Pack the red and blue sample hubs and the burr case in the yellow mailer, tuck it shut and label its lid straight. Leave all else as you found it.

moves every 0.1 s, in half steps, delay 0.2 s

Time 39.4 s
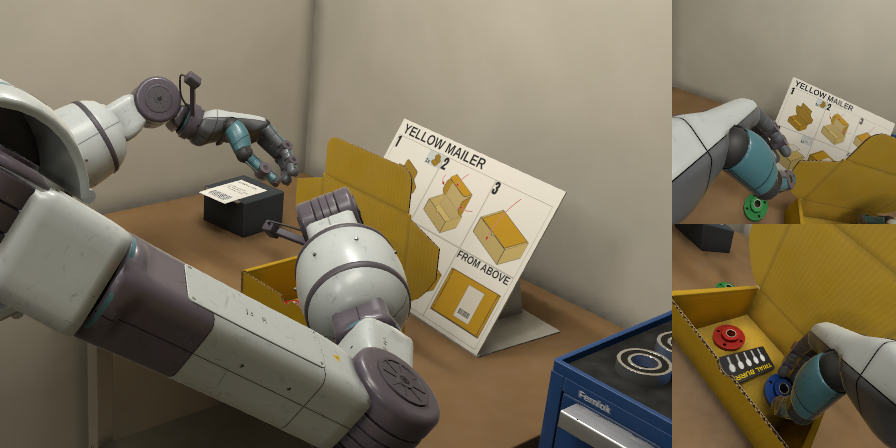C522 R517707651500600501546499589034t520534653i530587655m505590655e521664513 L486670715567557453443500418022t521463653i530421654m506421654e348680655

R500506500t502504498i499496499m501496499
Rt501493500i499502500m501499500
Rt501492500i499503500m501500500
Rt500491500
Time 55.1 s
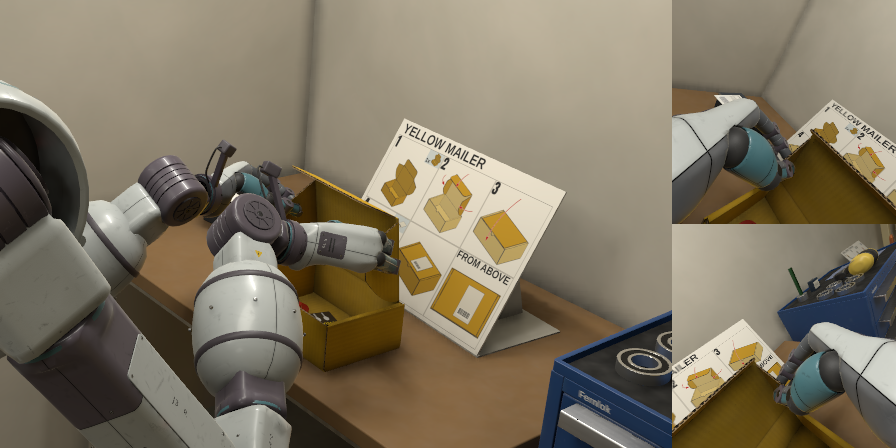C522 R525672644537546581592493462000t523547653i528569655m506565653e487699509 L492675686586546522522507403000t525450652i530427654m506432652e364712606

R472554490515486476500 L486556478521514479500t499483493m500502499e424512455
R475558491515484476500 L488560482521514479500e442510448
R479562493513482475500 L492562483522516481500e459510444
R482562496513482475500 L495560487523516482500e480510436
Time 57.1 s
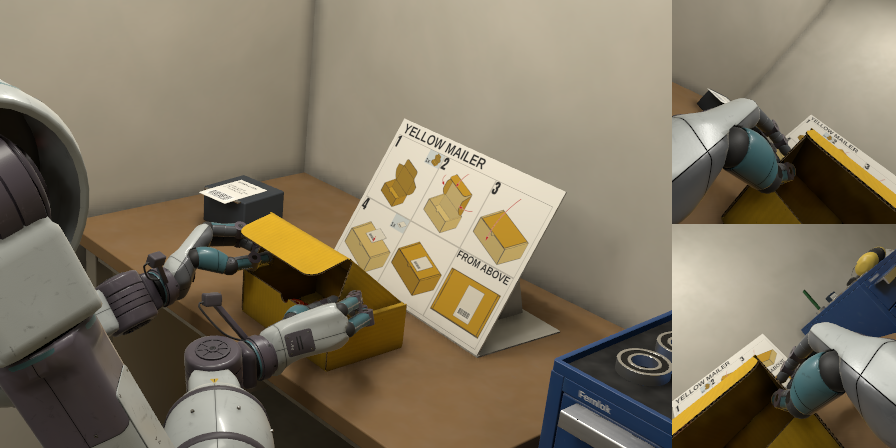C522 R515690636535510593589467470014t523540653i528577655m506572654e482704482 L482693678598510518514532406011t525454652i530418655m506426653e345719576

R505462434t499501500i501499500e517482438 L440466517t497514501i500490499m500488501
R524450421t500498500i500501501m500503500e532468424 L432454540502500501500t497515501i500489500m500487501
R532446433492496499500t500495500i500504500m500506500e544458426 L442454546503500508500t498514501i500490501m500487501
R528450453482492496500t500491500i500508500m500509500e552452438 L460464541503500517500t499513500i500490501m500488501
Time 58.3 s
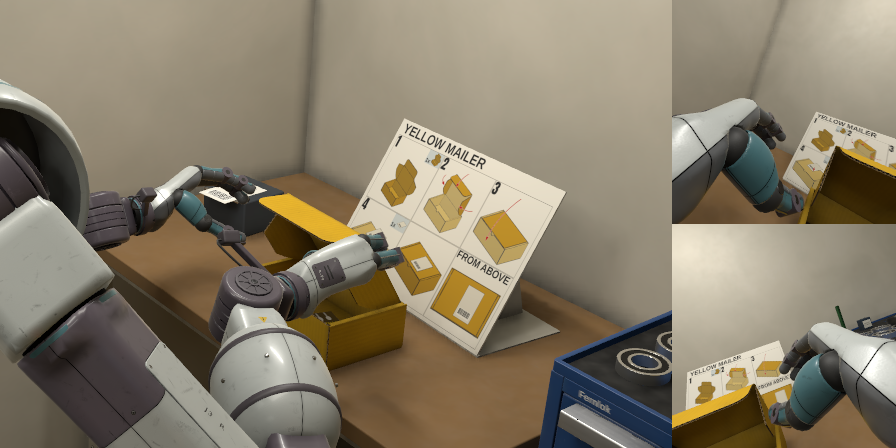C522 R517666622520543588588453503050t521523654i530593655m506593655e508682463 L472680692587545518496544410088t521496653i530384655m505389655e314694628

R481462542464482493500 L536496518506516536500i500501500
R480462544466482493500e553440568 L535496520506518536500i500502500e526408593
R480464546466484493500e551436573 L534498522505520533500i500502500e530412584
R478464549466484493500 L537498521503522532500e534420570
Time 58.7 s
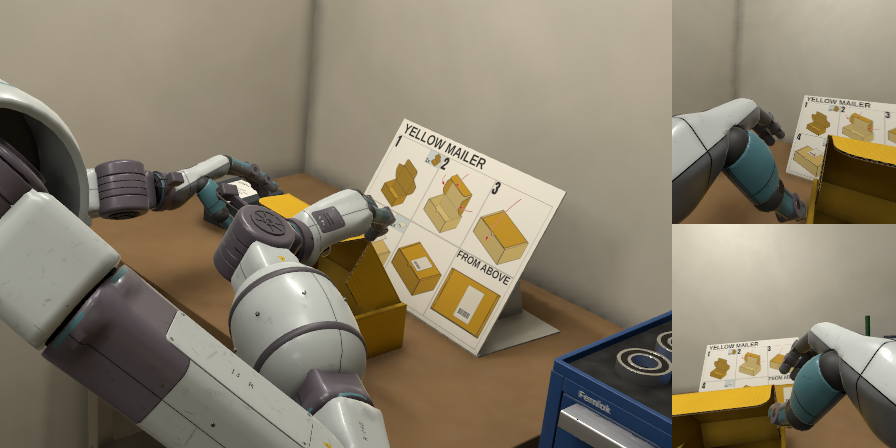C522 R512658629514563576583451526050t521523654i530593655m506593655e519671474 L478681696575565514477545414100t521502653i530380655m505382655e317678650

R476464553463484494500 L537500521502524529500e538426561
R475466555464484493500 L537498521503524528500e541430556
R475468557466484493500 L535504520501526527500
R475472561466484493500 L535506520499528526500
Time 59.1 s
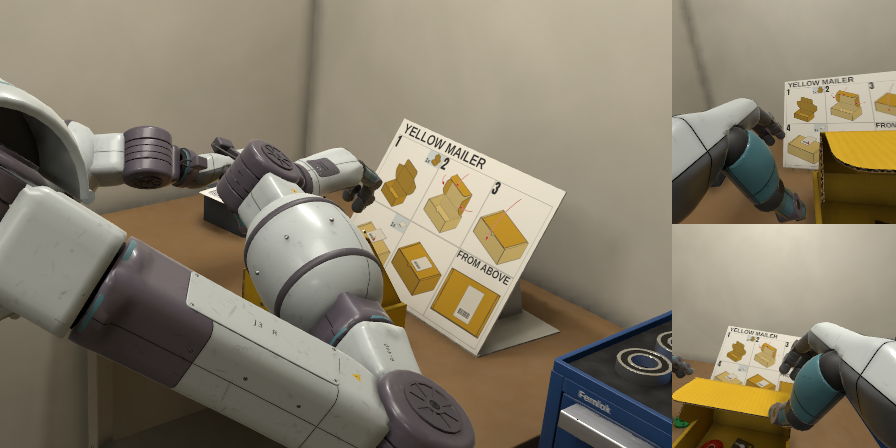C522 R507652639510580560576455547050t521523654i530593655m506593655e528658491 L485682700560580506454540420100t521502653i530382655m505382654e325661665

R475474566466484493500e508434604 L534510517498530523500
R473480569464484493500e502432608 L534514513497532521500
R474486574464486493500e492436610 L532518508495532520500
R474496578466486493500e482444608 L528522502494532519500
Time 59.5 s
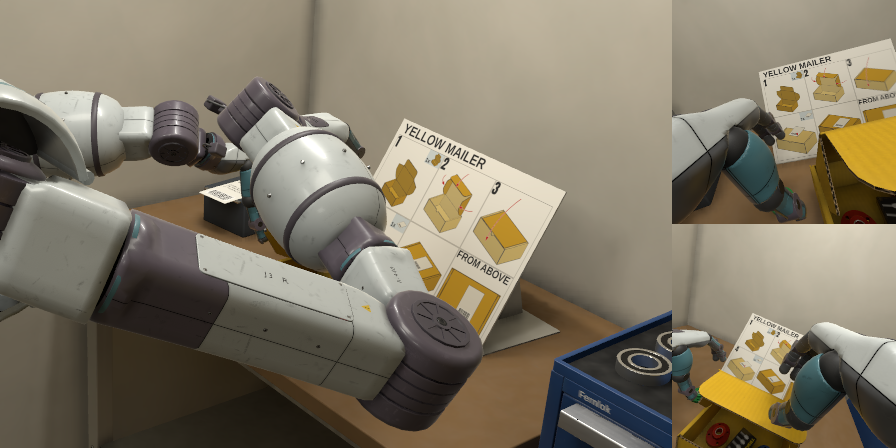C522 R502647651510591539567465565050t521523654i530593655m506593655e531645513 L491685704544590495433529432100t521502653i530382655m505382654e334649674

R478512578468486492500e475454600 L525522498493532516500
R484526570471488491500e472466586 L523524493493532516500
R492522542482492496500 L521524492493532516500
L520522489493532516500
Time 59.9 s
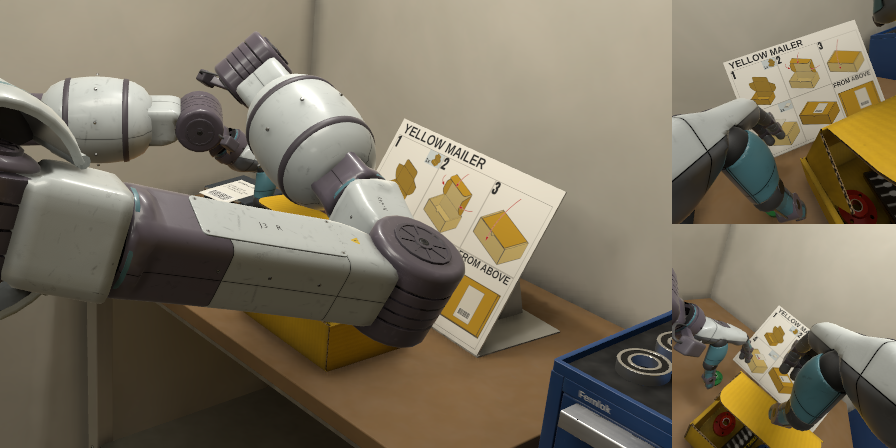C522 R496649668513598514557481580050t521523654i530593655m506593655e526632540 L495691704526595482414514451100t521502653i530382655m505382654e347641678

L518522488491532516500
R502500496503500499500 L517520486492530514500
L510512492494520508500
hold
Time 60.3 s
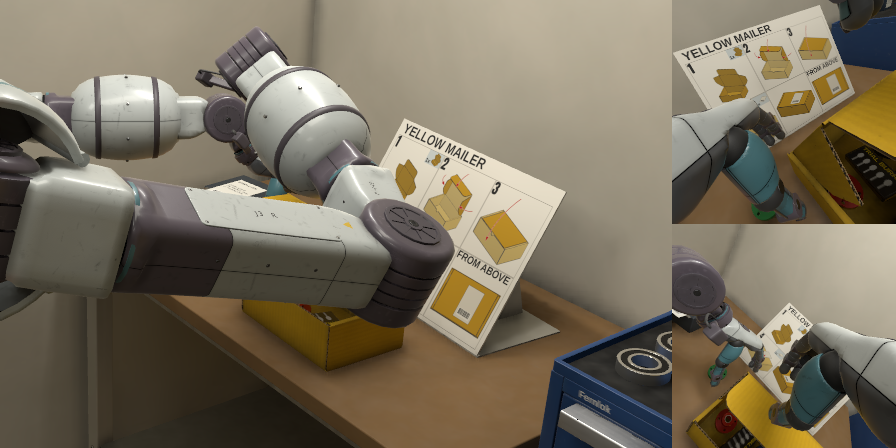C522 R496650669514598511556483581050t521523654i530593655m506593655e525631542 L499696701510595471404502471100t521502653i530382655m505382654e359642678

L499500502
hold
hold
hold
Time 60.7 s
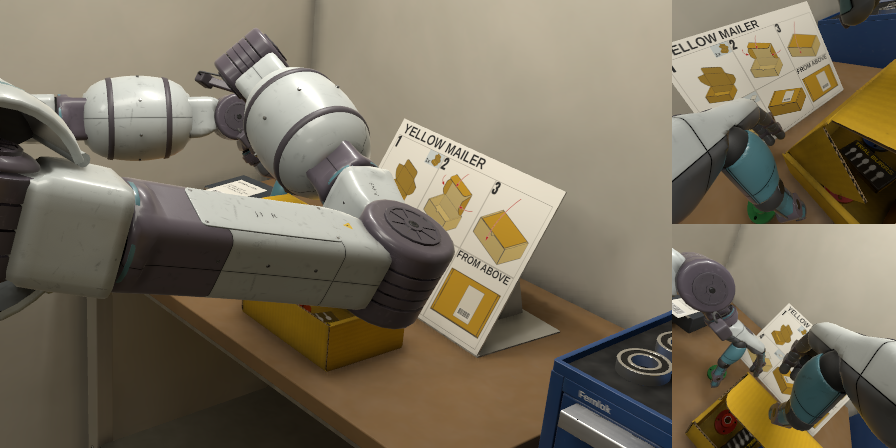C522 R496650670514598512556482581050t521523654i530593655m506593655e525631542 L499696701508595470403500475100t521502653i530382655m505382654e361642678

R503500499 L501502498
hold
hold
hold
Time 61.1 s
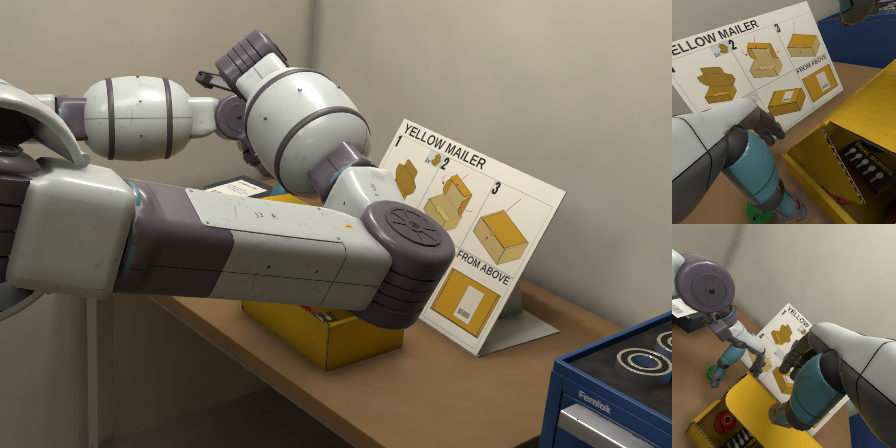C522 R496650670514598512556482581050t521523654i530593655m506593655e525631542 L499696700508595470403500474100t521502653i530382655m505382654e361642678

R496518498502502496500 L498514484
R492538499505504494500 L495530472500502500500
R490550498504504495500 L490532469500504500500
R493546497502502496500 L486518478
R496546498502502496500e496518494 L489508486
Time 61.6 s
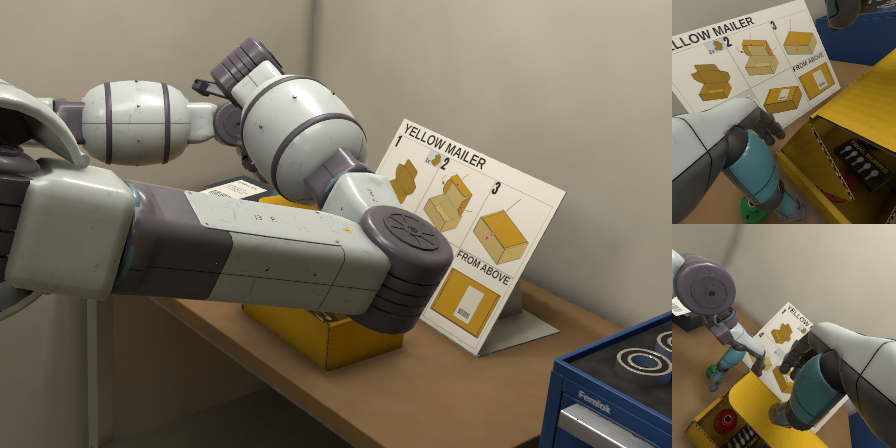C522 R496654669516598513557480580050t521523654i530593655m506593655e525634541 L499699697508595470403500475100t521502653i530382655m505382654e360643678

R503548503
R511546509500500500500
R517546512
R518540513503500499500 Li500502500
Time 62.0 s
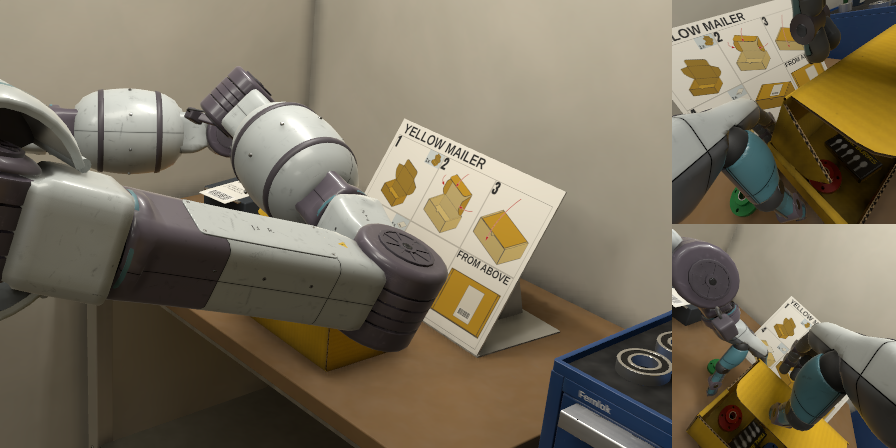C522 R495663669518597514558477579050t521523653i530593655m506593655e524638540 L497702694508595470403500476100t521502653i530381655m505382654e358645677

R513538510504500495500
R500540500510500487500t500500499e498522486
R486540487516500479500e499528478 Li500502500
R478542481520500474500t500501499e496538474
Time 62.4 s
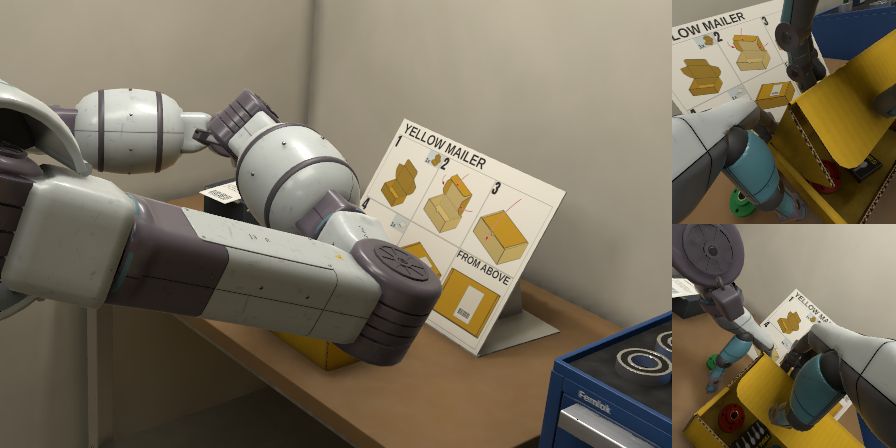C522 R498672672519597515557477579051t521522654i530593655m506593655e522643539 L497702694508595470403500476100t521502653i530381654m505382654e358645677

R476544480521500472500e492542474
R477544483520500474500t500502500e490540478
R479544484515500481500i500498500m500499500 Li500503501
R481542485502500495500t500505500i500495499m500498499
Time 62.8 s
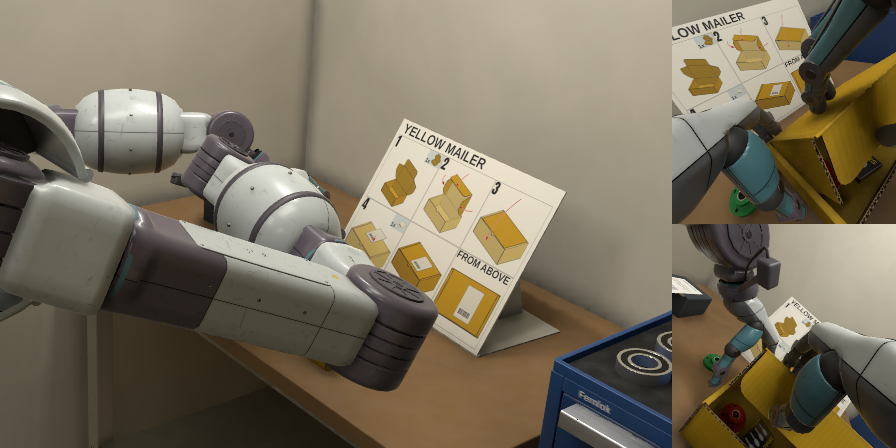C522 R494680669536589529551455573051t521522652i530594655m506593655e521651534 L497702694508595470403500476100t521502653i530381654m505382654e358645677

R485536489492500507500
R492524494491500509500
Ri500495500
Ri500496500
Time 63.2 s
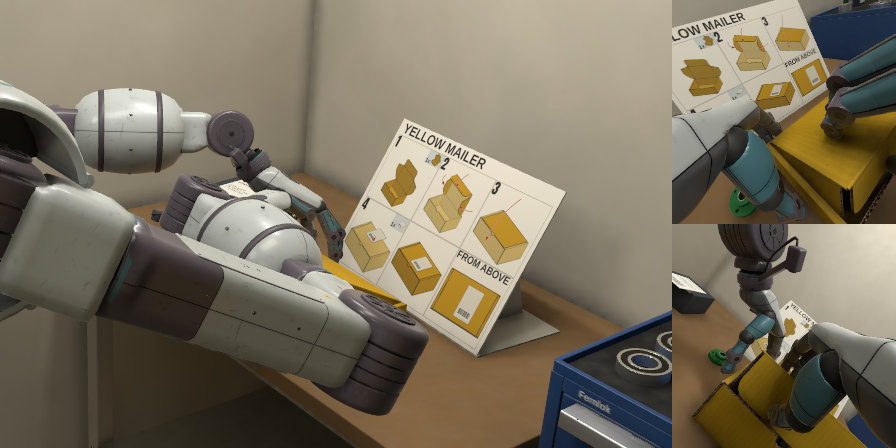C522 R491687666539587530550452572051t522522653i530594654m506592654e519655532 L497702694508595470403500476100t521502653i529382655m505382654e358645677

hold
R500502500498500504500t500504500
R501498498494504513500t500503500
R499492497488510521500i500496500e499492513
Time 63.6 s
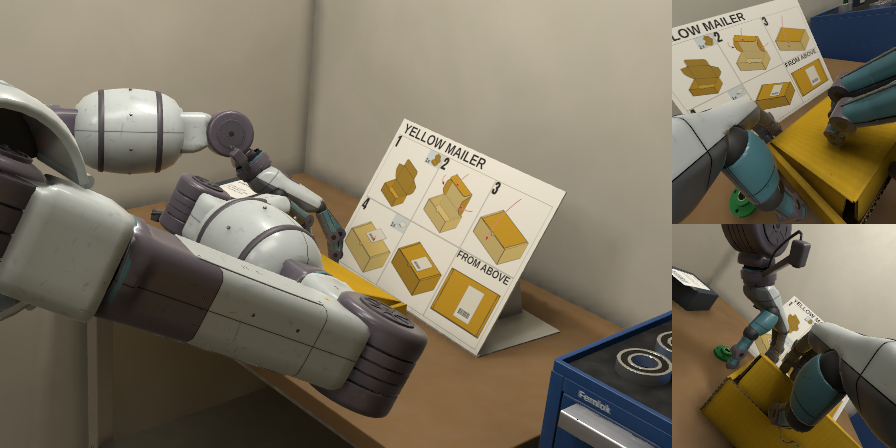C522 R490688666537588529551455573050t522523653i529594654m506591654e519655532 L497702694508595470403500476100t521502653i529382655m505382654e358645677

R496494494488512521500t499500500i500497500m500500501e497492516 Li501502500
R493500490490508517500t500501500i500497500 Li501500500
R487512485493504510500t500498500i501500500m500502501 Li500499500
R484520482 L499496502i500498500
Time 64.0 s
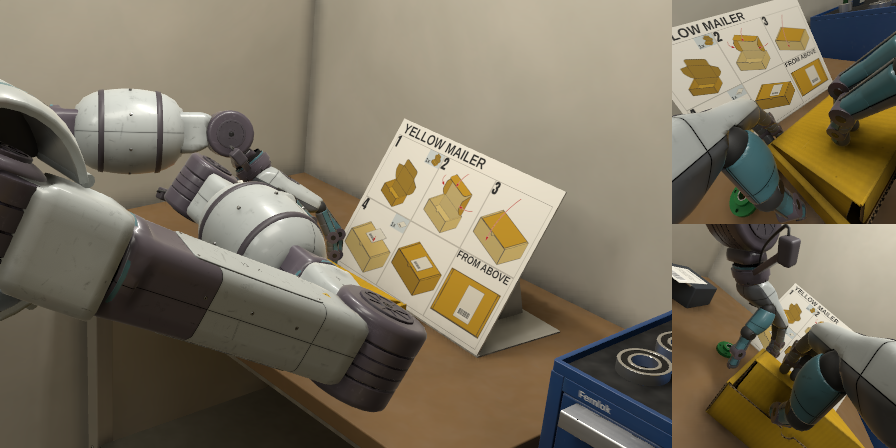C522 R489687664526594521561468572048t521525653i530593655m506593655e519655534 L497702694508595470403500476099t521502653i530384655m505382654e358645677

R484528482 L494484517
R489532486 L487472534e497480507
R493534492i499498499m500498499 L485464544e496476509
R495530496 L486468540e497480507
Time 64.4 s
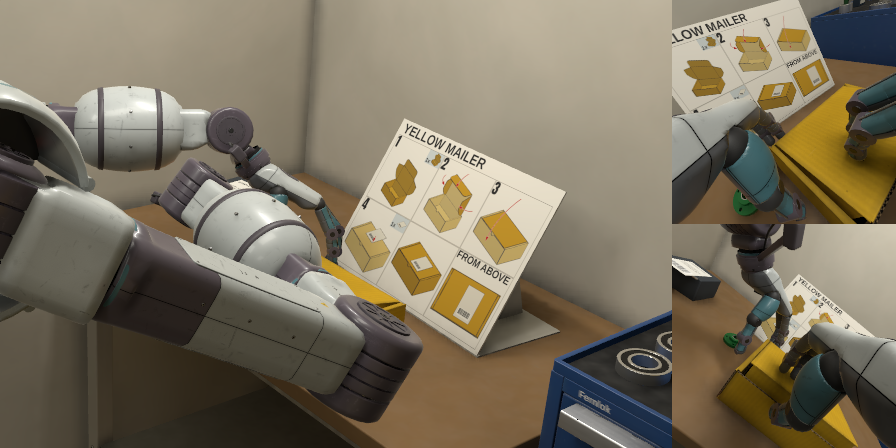C522 R486692661524595519562469572051t521523653i531595655m506595655e518658533 L495699697507595470403500476100t521502653i530382655m505382654e357643678

R496492498 L491482525
R500450500i500498500e509476509
R500452500e511476509
R500482500i500500501
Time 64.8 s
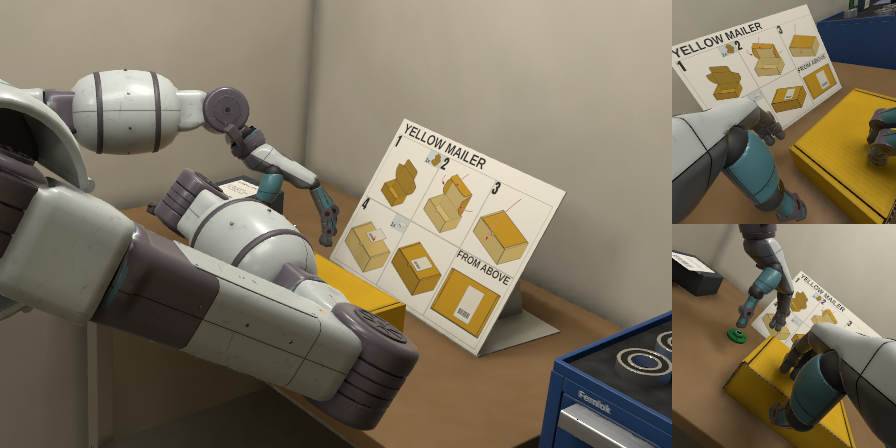C522 R486691660524595519562469572050t522523653i530593654m506593654e518657533 L493694703508595470403500476100t521502653i530382655m505382654e357640679

hold
hold
hold
hold
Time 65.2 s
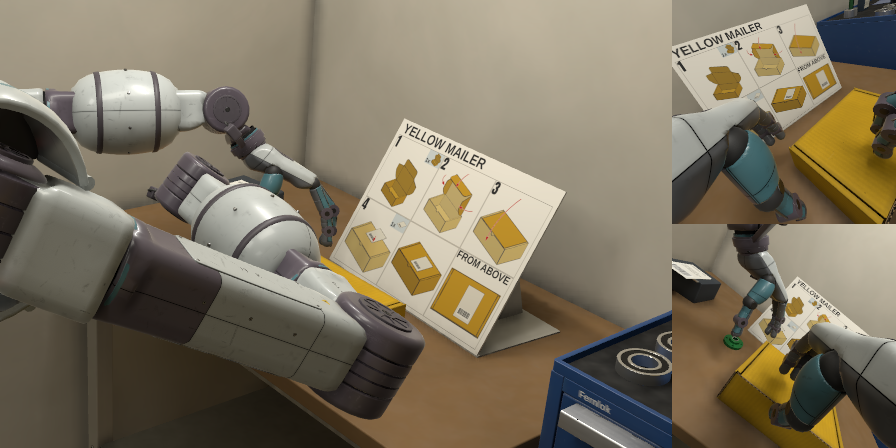C522 R486688660524595519562470572050t522523653i530593655m506593654e518656533 L493694703508595470403500476100t521502653i530382655m505382654e356640679

L499500502
hold
R497500501
L498500499
R500500500
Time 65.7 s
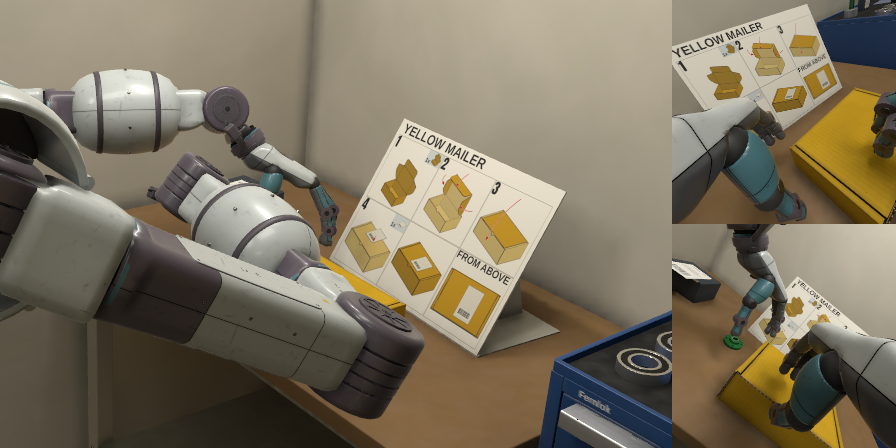C522 R485688660524595519562470572050t522523653i530593655m506593654e518656533 L493694703508595470403500476100t521502653i530382655m505382654e357640679

hold
Lt500501500i499499500m500501500
Lt500503500i497496500m500517497
Lt500507499i494492499m501548478
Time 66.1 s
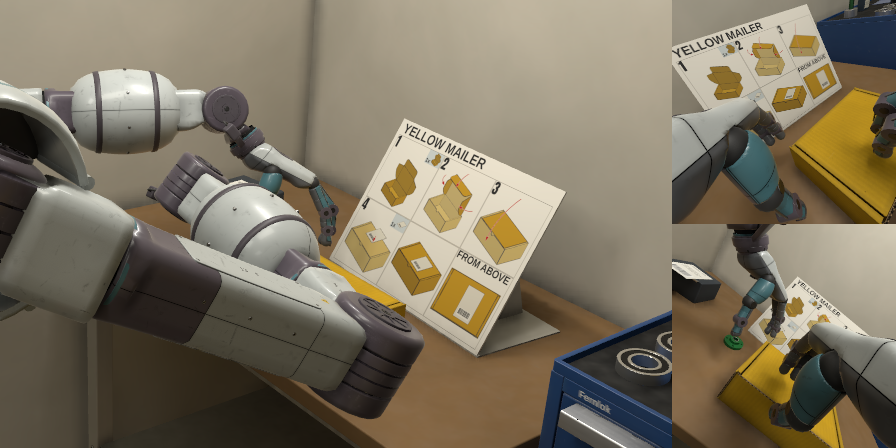C522 R485688660524595519562470572050t522523653i530593655m506593654e518656533 L493694703508595470403500476100t521502653i530382655m505382654e356640679

Lt500509499i493491498m502556456
Lt500509499i494493498m503544450
Lm502518465
Li499499500
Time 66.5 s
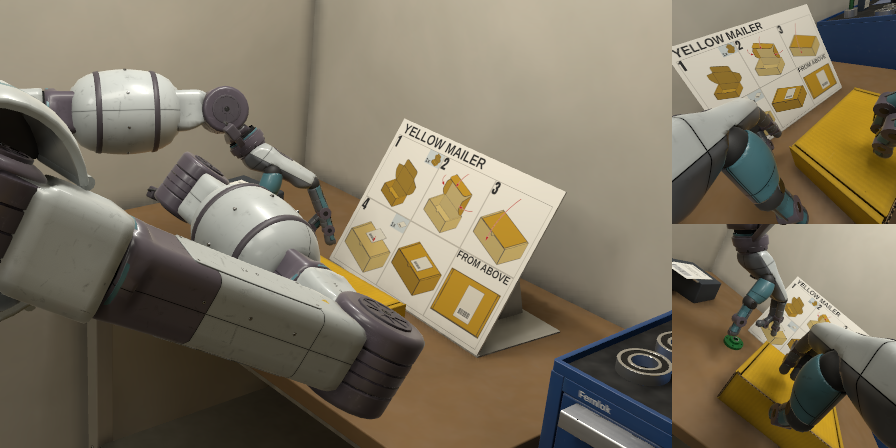C522 R485688660524595519562470572050t522523653i530593655m506593654e518656533 L493694703508595470403500476086t521510653i523373653m507435622e356640679

Lm500502492
Lm500500494
R511490494498494499500 L495502511504496495500t500493502i500503501
R533476486496480498500 L485506528512490483500t500490502i500506502
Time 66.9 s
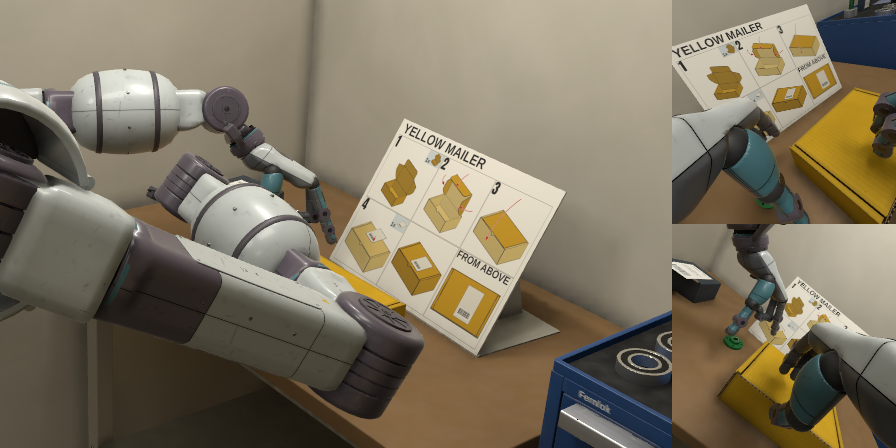C522 R485688660524595519562470572050t522523653i530593655m506593654e518656533 L493694703508595470403500476085t521514651i521371653m508446595e356640679

R551464479494468499500 L479508543518484475500t500487502i500509502
R557460475492464499500e553442430 L477510547520480474500t500489500i500511501
R560462474492464499500e551438431 L479510547520480474500i500511500
R563470476493464501500e545442430 L480512550520482474500i500510499
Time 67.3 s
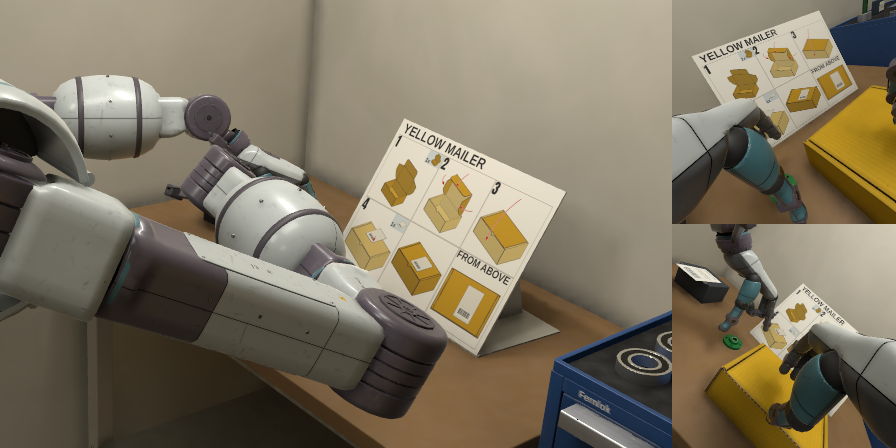C522 R494682657522596519547472584050t522523653i530593655m506593654e527648523 L490696711523596482407516467067t521501655i522381655m508445593e346642678

R566480479492464503500e540448430 L476516553520482474500t500499498i500509499
R572480482494464504500e533446436 L474512554521480472500t500496500i500510500
R572484482494464504500e528446442 L468512551521480472500t500492500i500510500
R572484482494464504500 L464506550520480474500t500489500i500511500
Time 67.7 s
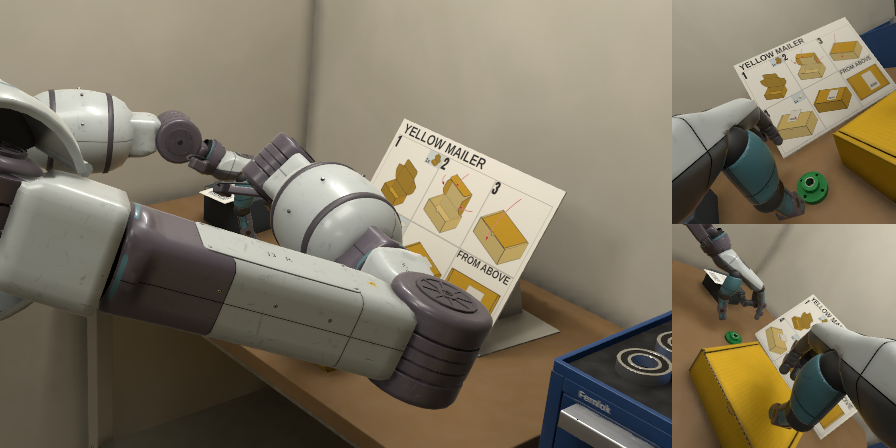C522 R507677653517597519524477594050t522523653i530593655m506593654e535637510 L486698723541591501417538459056t521496653i522394654m508445593e335645676

R573486484494464504500 L456504548521480477500t500489500i500511500
R573488489495464506500 L451502546521480477500t500489500i500511500e457586444
R570488490494466508500 L444500541521478477500t500490500i501511500e460596434
R568488489494468508500 L441494535521478477500t500490500i501511500e465602421
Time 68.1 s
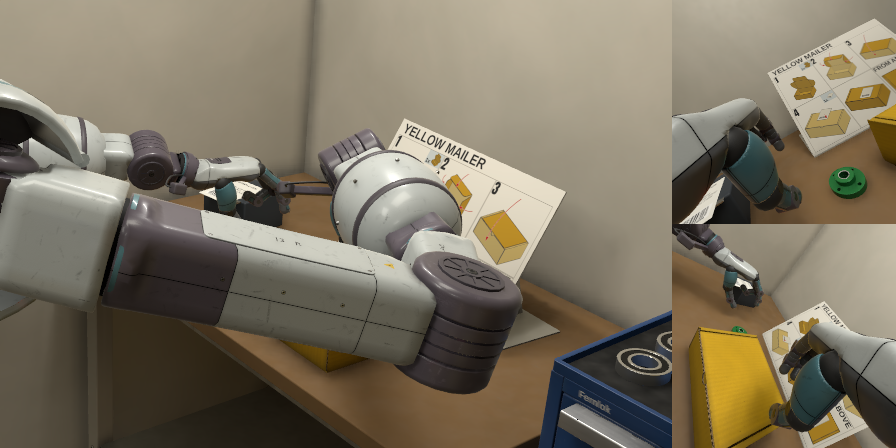C522 R520675650512598519502481598050t522523653i530593655m506593654e539628503 L479698732554583518429555456039t521485653i522406654m508445593e328653670

R568486489495468506500 L434490530522478479500t500490500i501511500
R572482491495466506500 L427486526522476479500t500490500i500504500
R572484491494466508500 L418488522522474479500t500490500i500504500
R569484492493466510500 L411486523524474480500t500501500i500501500
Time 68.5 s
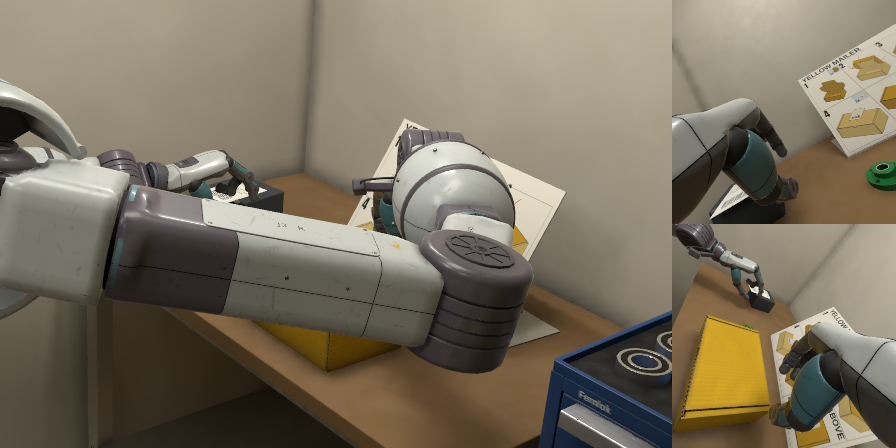C522 R534671648504599517480484597050t522523653i530593655m506593654e540621501 L467695740561569538445572457020t521473653i523419655m508445593e320672656

R559484491494470508500 L411490528523474482500t500495499i501509499m500500498
R532490497496482505500 L422502537523474484500t500499500i500501500m500501500
L439512538518478488500t500495500
R500502500 L467512525510486493500t500496500m500500501
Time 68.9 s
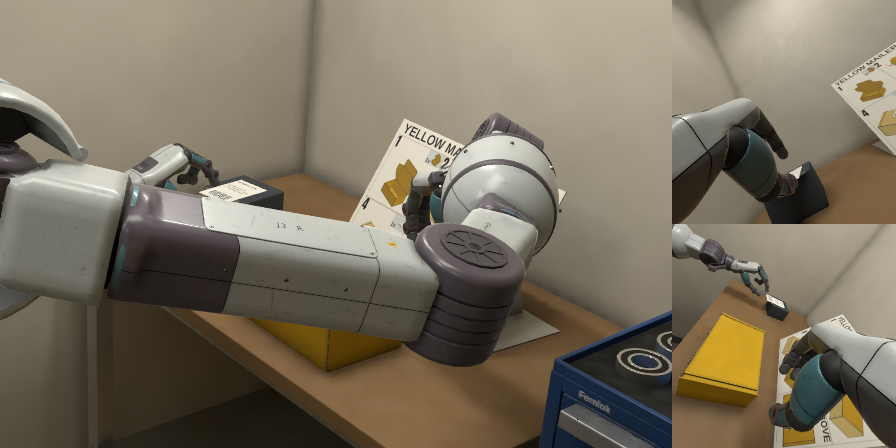C522 R547668646495599514459485590050t522523653i530593655m506593654e539622507 L449691745562554558462584462012t521467653i524424654m508445592e320693632

L489506510t501495499i501505499m500500499
Lt500499500i500499500m500499500
Lt500499500i500501500
L505506502t499502501i499497501m500500501
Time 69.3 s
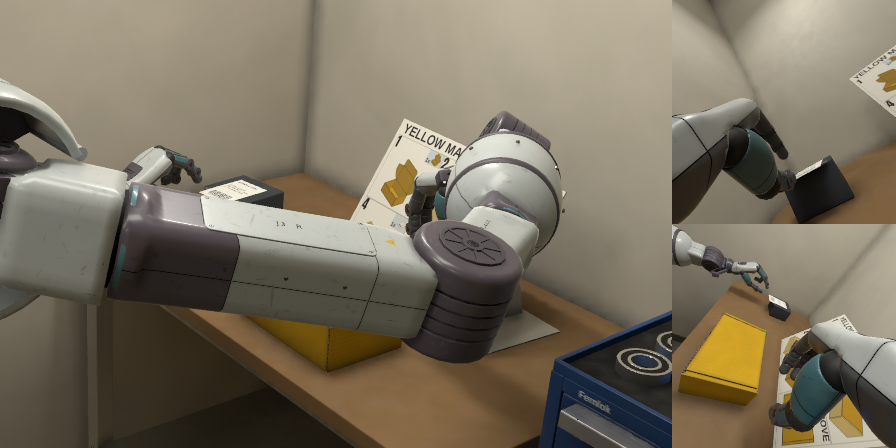C522 R548668646494599513458486590050t522523653i530593655m506593654e539622509 L443692750559547566469588465007t522462653i524424654m508446592e327702622

L516522514t500499500i499500500
L529534524500502500500i500499500
L534534531t500499500
L534524533
